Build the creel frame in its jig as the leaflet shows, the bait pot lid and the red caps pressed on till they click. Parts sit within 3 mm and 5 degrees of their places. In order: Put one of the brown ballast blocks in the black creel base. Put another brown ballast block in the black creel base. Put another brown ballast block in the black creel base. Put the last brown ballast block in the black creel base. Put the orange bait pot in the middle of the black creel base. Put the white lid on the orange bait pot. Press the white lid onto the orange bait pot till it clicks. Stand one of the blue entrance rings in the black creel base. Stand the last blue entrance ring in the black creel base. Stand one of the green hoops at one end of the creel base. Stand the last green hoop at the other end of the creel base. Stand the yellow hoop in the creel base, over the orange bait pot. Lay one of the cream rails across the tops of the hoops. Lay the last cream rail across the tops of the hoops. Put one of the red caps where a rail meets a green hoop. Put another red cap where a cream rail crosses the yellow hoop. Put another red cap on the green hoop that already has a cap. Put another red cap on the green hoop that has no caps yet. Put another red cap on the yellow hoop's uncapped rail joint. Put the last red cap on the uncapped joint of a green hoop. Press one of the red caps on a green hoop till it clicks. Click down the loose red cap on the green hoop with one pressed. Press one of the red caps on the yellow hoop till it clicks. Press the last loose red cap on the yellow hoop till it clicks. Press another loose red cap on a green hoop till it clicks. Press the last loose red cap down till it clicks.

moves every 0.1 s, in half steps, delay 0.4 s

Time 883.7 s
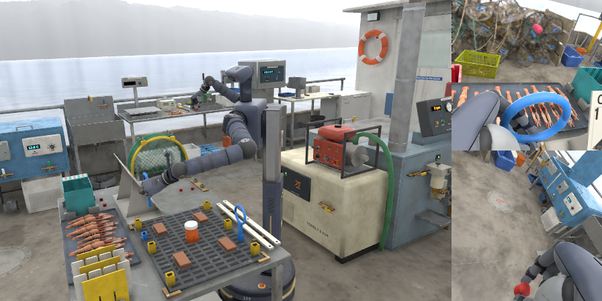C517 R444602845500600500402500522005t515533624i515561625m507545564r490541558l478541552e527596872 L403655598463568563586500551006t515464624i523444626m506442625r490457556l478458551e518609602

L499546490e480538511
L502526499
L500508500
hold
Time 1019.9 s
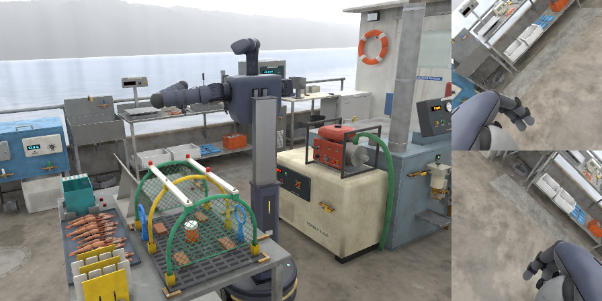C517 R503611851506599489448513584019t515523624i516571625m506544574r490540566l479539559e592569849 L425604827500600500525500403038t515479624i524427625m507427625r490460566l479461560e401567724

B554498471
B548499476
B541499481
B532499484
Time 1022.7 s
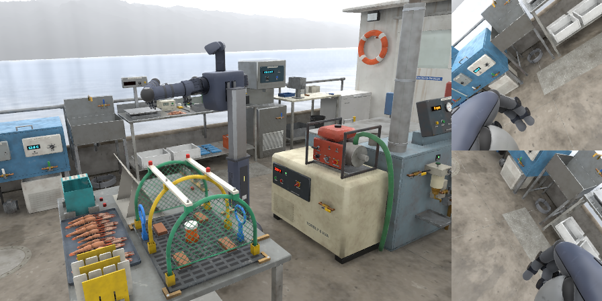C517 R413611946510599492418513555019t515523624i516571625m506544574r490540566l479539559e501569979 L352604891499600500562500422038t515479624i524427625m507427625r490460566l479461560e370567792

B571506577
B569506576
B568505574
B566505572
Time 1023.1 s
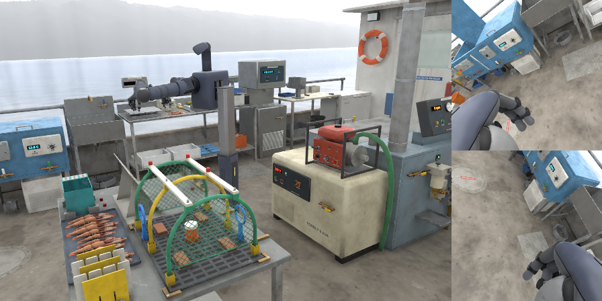C517 R369612943512599495407513534019t515523624i516571625m506544574r490540566l479539559e446569997 L323604875499600500580500439038t515479624i524427625m507427625r490460566l479461560e366567783

B564505570
B561505568
B558504563
B554504559
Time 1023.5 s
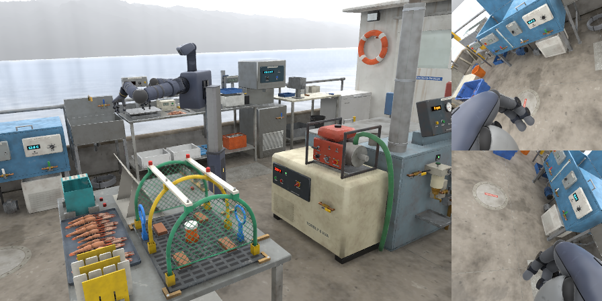C517 R329612930513599498401513511019t515523624i516571625m506544574r490540566l479539559e390569999 L300604854500600500591500460038t515479624i524427625m507427625r490460566l479461560e363567774

B551504555
B547503550
L503498501 B542503544
B538502539
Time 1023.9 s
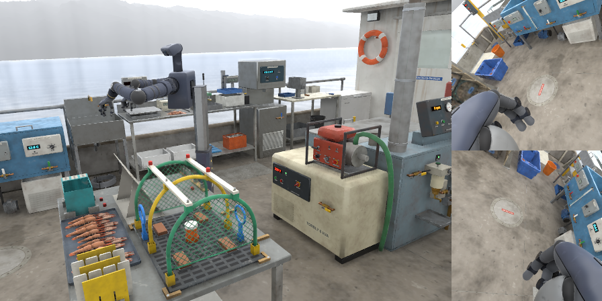C517 R296612911513599501401513490019t515523624i516571625m506544574r490540566l479539559e341569993 L285605830500600500598500480038t515479624i524427625m507427625r490460566l479461560e362567766

B533502533
R503498503 B528502527
B522501521
B517501513
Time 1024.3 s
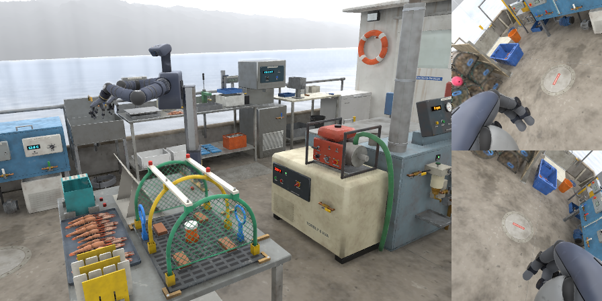C517 R275612892513599503404513474019t515523624i516571625m506544574r490540566l479539559e305569979 L277605810500600500600500496038t515479624i524427625m507427625r490460566l479461560e363567759

L502498506 B512501509
B507501506
R503500503
hold
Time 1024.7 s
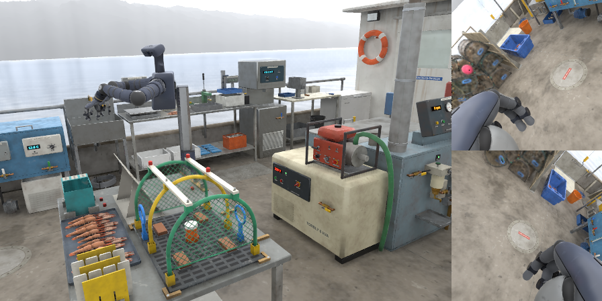C517 R264612880513599504407513466019t515523624i516571625m506544574r490540566l479539559e284569969 L273605799500600500600500504038t515479624i524427625m507427625r490460566l479461560e364567755

L504498501
hold
hold
hold
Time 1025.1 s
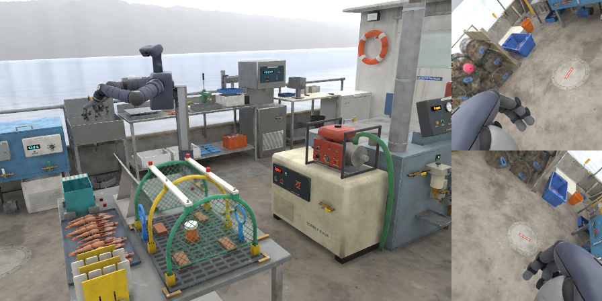C517 R262612879513599504407513465019t515523624i516571625m506544574r490540566l479539559e280569967 L271605798500600500600500505038t515479624i524427625m507427625r490460566l479461560e363567754

hold
hold
hold
B500500500
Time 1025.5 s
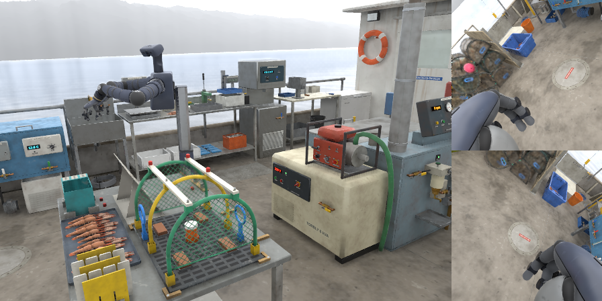C517 R263612879512599504407513465019t515523624i516571625m506544574r490540566l479539559e280569967 L272604797500600500600500506038t515479624i524427625m507427625r490460566l479461560e363567754

B503500504
B510500512
B519500521
B526500526
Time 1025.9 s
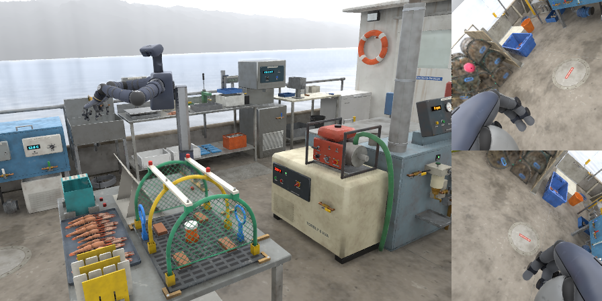C517 R263612878512599504407513465019t515523624i516571625m506544574r490540566l479539559e280569966 L272604797500600500600500506038t515479624i524427625m507427625r490460566l479461560e363567754

R492504494 B533501532
L495504498 B540501541
B546501549
R499500498 L501500497 B551502556
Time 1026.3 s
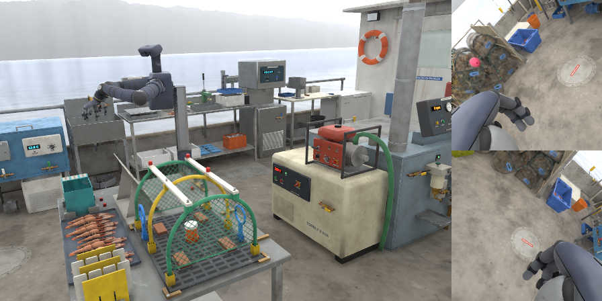C517 R259611870512599504410512459019t515523624i516571625m506544574r490540566l479539559e272569960 L274604790499600499599501512038t515479624i524427625m507427625r490460566l479461560e366567753

R501500496 L501500496 B555502564
B559503569
B562503574
L501502496 B565504578
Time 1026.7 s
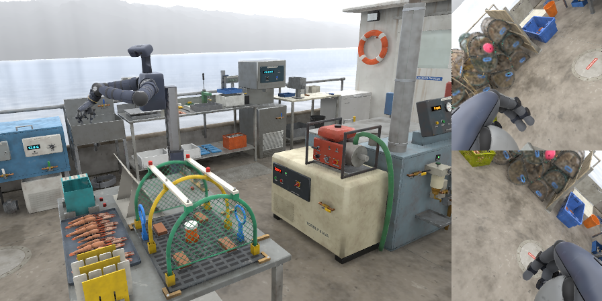C517 R247612851511599506415513448019t515523624i516571625m506544574r490540566l479539559e247569941 L272604773500600499597500524038t515479624i524427625m507427625r490460566l479461560e369567748

B566504580
B566504581
B564504579
B563504578
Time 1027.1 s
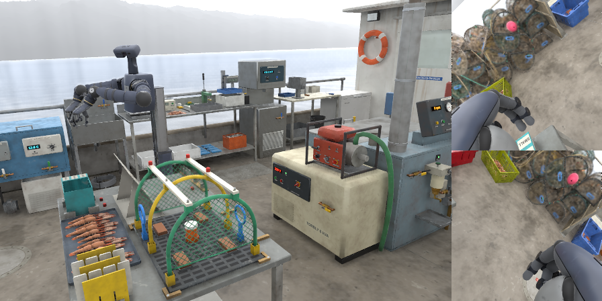C517 R233612811510599509430513429019t515523624i516571625m506544574r490540566l479539559e216569904 L276604742500600499588500547038t515479624i524427625m507427625r490460566l479461560e376567741

B560504575
B557504570
B552504564
B547503557
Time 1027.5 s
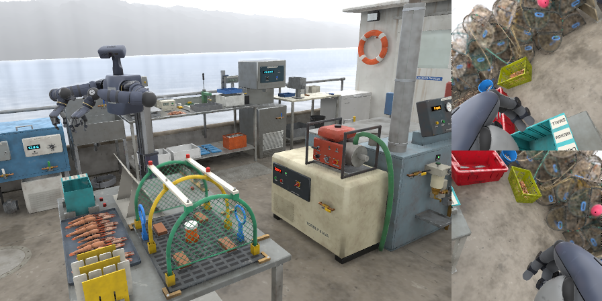C517 R229612770507599511450513415019t515523624i516571625m506544574r490540566l479539559e190569855 L287604712500600499574500567038t515479624i524427625m507427625r490460566l479461560e385567736

B541503549
B535502541
B528502532
L499498504 B520501522
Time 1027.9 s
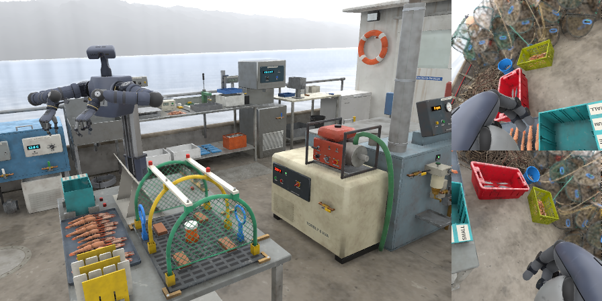C517 R235612734505599512469513406019t515523624i516571625m506544574r490540566l479539559e179569808 L304605690500600500559500581038t515479624i524427625m507427625r490460566l479461560e394567734

R498498507 L498498505 B512501513
R496498508 L496496506 B505501506
B501501509
B499501520
